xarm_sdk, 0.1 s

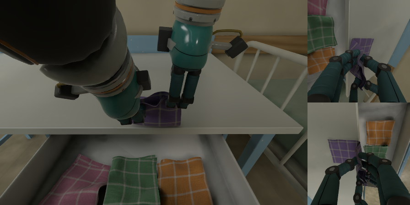R 441 -43 901, 19 8 -98, -98 2 -19, 0, tips 0 -6 143, 12 6 145, -12 7 145. L 437 37 886, 64 -8 -76, 77 6 64, 0, tips 0 9 147, 12 -5 147, -12 -4 148. Base. Head 0 34. Camera 197 0 1058, 83 0 -56, 0 -100 0
right.set_servo_cartesian([441.3, -43.1, 901.3, -169.1, 4.5, -90.2])
right.set_gripper_position(0)
right.move_thumb(0.0, -6.2, 142.9)
right.move_index(11.5, 6.4, 144.9)
right.move_middle(-11.5, 6.9, 145.4)
left.set_servo_cartesian([436.9, 37.2, 885.7, 140.2, 6.1, 89.7])
left.set_gripper_position(0)
left.move_thumb(0.0, 9.2, 146.7)
left.move_index(11.5, -4.7, 147.5)
left.move_middle(-11.5, -4.2, 148.2)
base.move(0.0, 0.0, 0.0)
head.move(0.0, 34.3)

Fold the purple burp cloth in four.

right.move_thumb(0.0, -1.5, 140.7)
right.move_index(11.5, 1.8, 142.9)
right.move_middle(-11.5, 2.1, 143.3)
left.set_servo_cartesian([436.9, 37.2, 886.1, 140.3, 6.1, 89.7])
left.set_gripper_position(3)
left.move_thumb(0.0, -4.9, 140.0)
left.move_index(11.5, 6.3, 142.7)
left.move_middle(-11.5, 8.3, 142.5)
